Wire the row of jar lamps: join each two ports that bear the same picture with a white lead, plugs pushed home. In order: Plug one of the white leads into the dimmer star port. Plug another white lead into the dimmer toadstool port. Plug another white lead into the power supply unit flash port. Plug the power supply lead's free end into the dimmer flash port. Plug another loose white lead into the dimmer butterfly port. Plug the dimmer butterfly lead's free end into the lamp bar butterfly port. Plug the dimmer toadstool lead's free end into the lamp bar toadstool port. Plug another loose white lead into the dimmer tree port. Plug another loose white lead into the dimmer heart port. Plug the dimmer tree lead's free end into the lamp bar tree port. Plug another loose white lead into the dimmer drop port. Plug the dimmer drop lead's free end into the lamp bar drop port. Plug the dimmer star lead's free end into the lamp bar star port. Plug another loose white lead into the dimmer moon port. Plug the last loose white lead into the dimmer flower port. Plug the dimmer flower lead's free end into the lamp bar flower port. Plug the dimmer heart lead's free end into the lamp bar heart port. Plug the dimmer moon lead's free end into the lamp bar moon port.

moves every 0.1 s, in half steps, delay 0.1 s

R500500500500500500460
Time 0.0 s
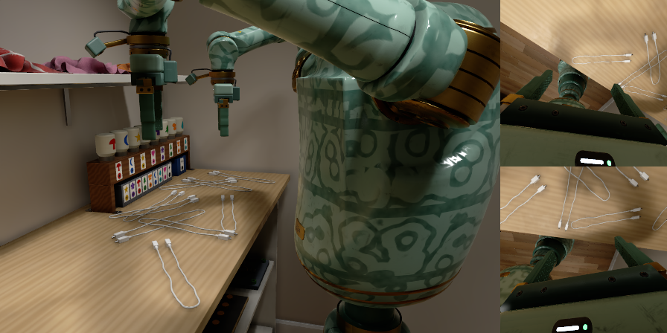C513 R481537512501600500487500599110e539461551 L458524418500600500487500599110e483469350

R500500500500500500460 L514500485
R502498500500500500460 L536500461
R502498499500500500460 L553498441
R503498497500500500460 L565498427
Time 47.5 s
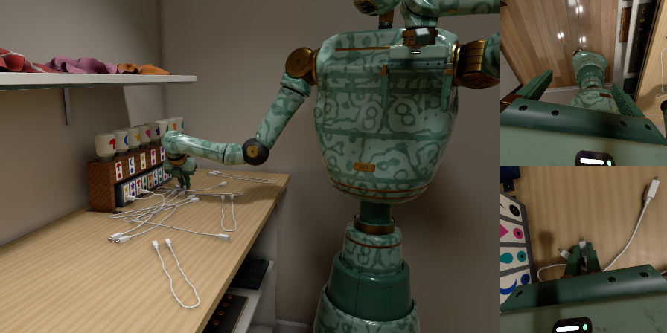C513 R437600603508587549598501481010e503559561 L588516463500600500417500555110e651466426

R500494500
R500478500
R500462502500498500500
R501466513500486500500
R503476523500474500500
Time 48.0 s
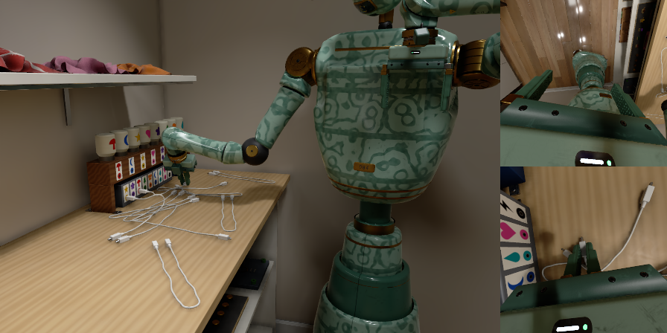C513 R437596603508587549598501482010e503558560 L588516463500600500417500555110e651466426

R505484532500466500500
R505486538500462500500e536518548
R504490542500460500500e537518558
R505492548502462500500e537514560
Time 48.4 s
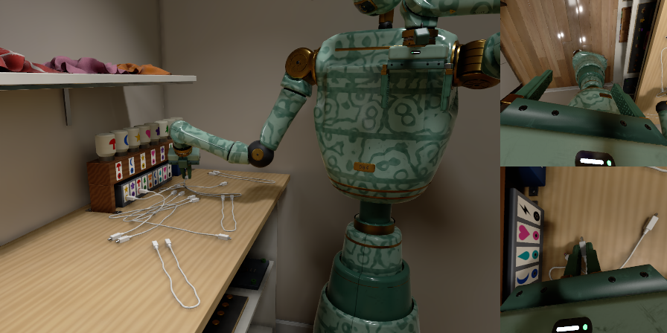C513 R438592611494587549600501509010e511562570 L588516463500600500417500555110e651466426

R504494552502462500500e536510562
R503494554500462500500e535504568
R501496554500464500500
R499498555500464500500
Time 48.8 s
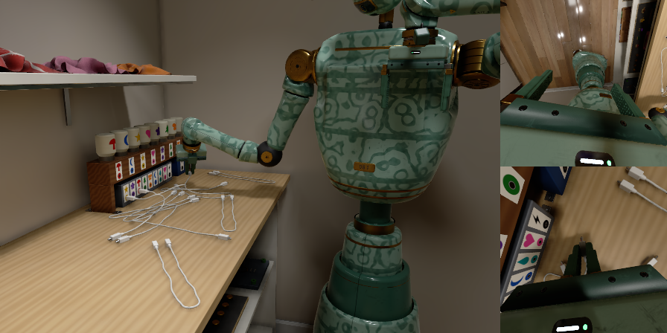C513 R439591620482586547594501534010e516564580 L588516463500600500417500555110e651466426

R497500555500462500500
R497500555500464502500
R495500554500464502500
R493500554500464500500
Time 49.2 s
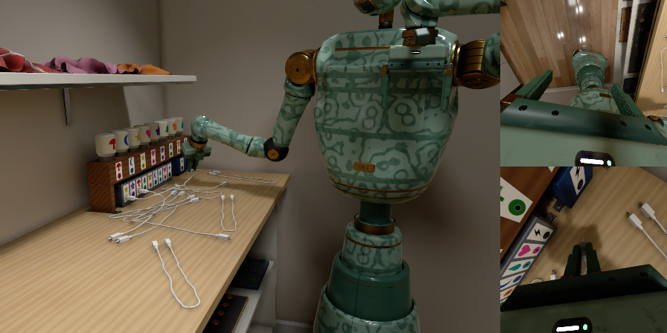C513 R438591632470586541581501558010e523562595 L588516463500600500417500555110e651466426

R492502551500462500500
R492502550500462502500
R491502547501462502500
R491502547502462500500
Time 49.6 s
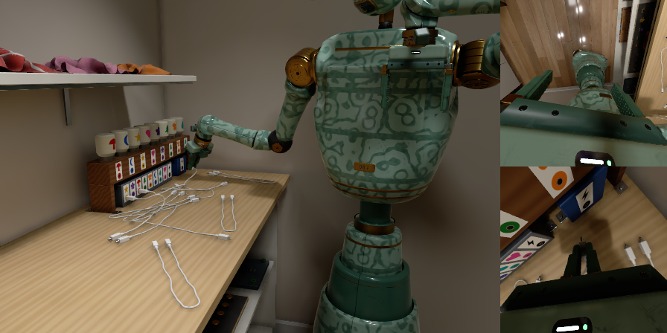C513 R436591643460586531562501579010e527556608 L588516463500600500417500555110e651466426

R489504545500460500500
R490508543500460500500
R488516540500464502500
R488518534500472502500
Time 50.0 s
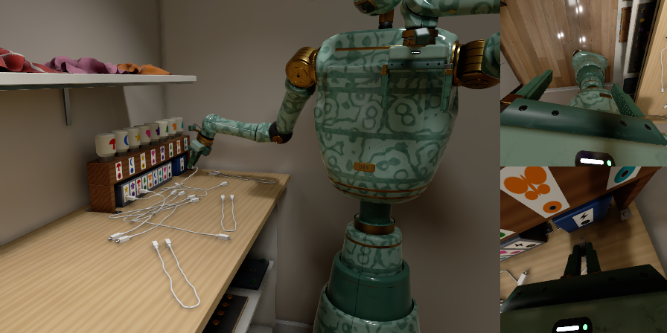C513 R433593652452586518536501593010e528549618 L588516463500600500417500555110e651466426

R493510519502484500500
hold
hold
R500500500
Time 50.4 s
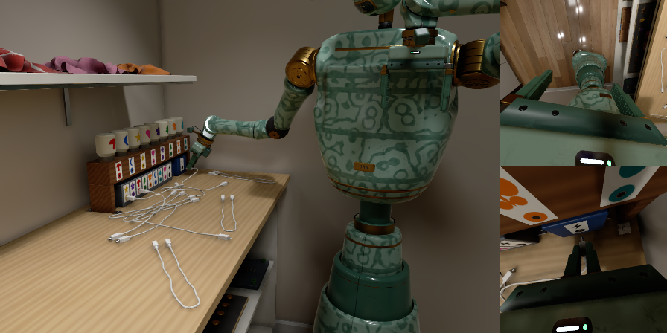C513 R432595657450586512523501597010e525546621 L588516463500600500417500555110e651466426

hold
hold
R494500501
R489498502500498500500
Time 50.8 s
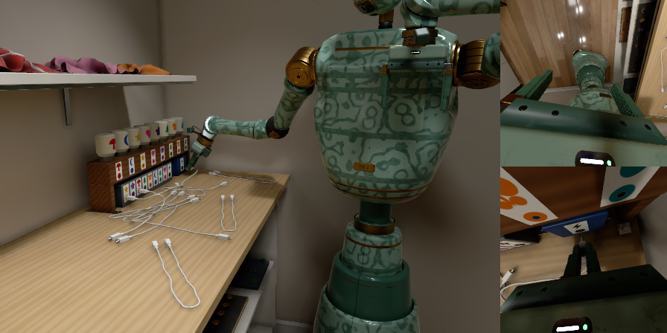C513 R431595657450586512523500597010e525546620 L588516463500600500417500555110e651466426

R485498503
R485498504
R485500504
R485502503
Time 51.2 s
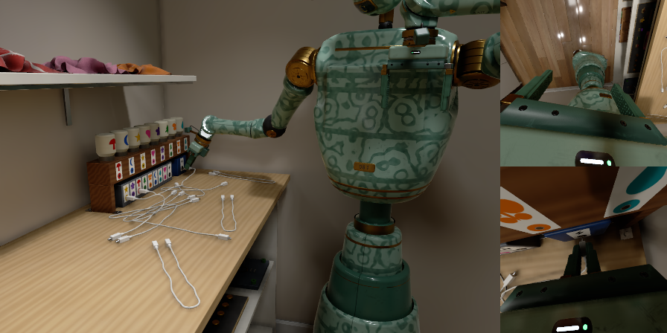C513 R429595658450586512523500597010e522544621 L588516463500600500417500555110e651466426

R483502504
R479502503500500502500
hold
hold
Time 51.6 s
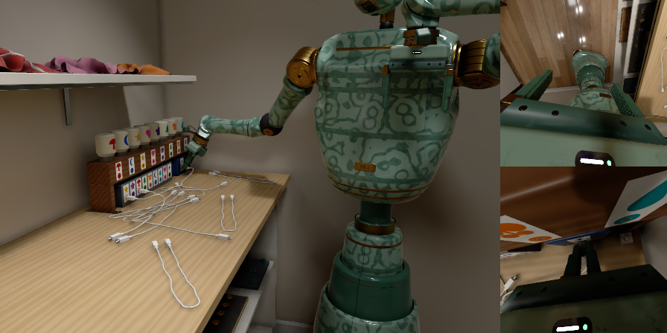C513 R427595658450586511523500597010e519543621 L589516463500600500417500555110e651466426

R496500501
R504500499
R507500498
hold
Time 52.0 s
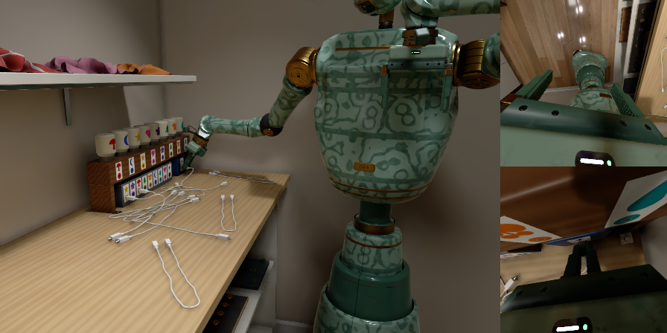C513 R427595658449585511523501597010e520543621 L588516463500600500417500555110e651466426

hold
hold
R505500497499500498510
hold
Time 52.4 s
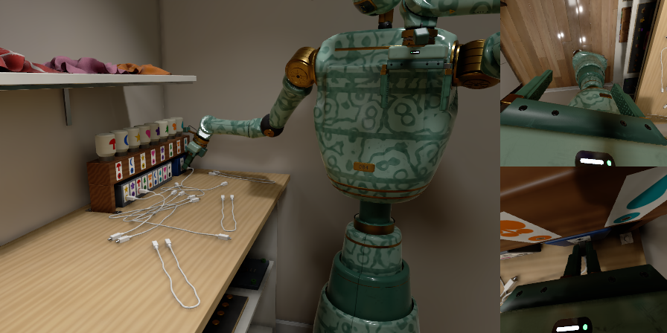C513 R427595658449585512523501597013e520544621 L588516463500600500417500555110e651466426

R504494499
R513476499500498500500
R520458495500500502500
R524460479500512500500
